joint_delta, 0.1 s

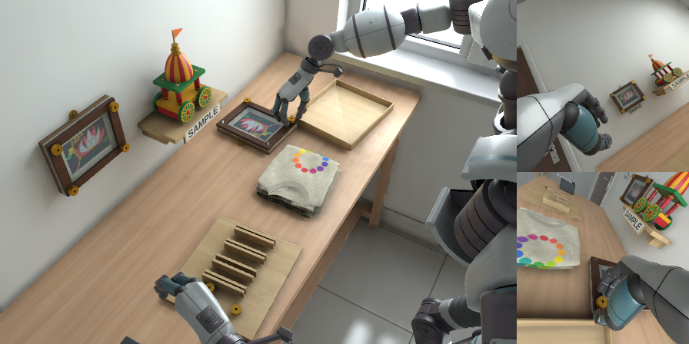R joints 97 61 -98 86 114 -41 -52, 729 -358 56, 0 0 -100, 51 86 -1, 36, tips 21 30 153, 34 86 155, 9 86 155. L joints 122 112 -129 129 -81 -20 150, 533 472 247, 75 -15 -64, -63 13 -77, 24, tips 21 -35 153, 30 -80 155, 6 -80 155. Torso joints 489. Base. Camera 115 820 1112, 38 -60 -71, -85 -53 -1

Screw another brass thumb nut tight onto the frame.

R436456614416545322266501t500501500i500500500m500501500 L501500502500501501500499t500500500m500500500 T499 B500500500
